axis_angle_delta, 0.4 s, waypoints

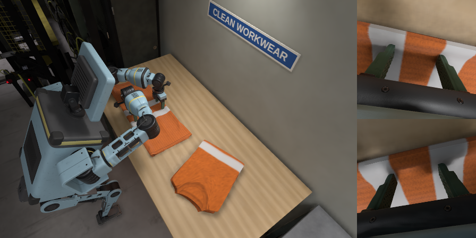R 437 88 23, 0 0 -100, 1 100 0, 70. L 640 93 23, -1 -1 -100, 0 -100 1, 70. Base. Camera 180 -805 1104, 36 52 -78, 84 -54 3

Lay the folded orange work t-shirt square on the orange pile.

right position: 0.0 0.0 -0.6
left position: 0.0 0.0 -0.7
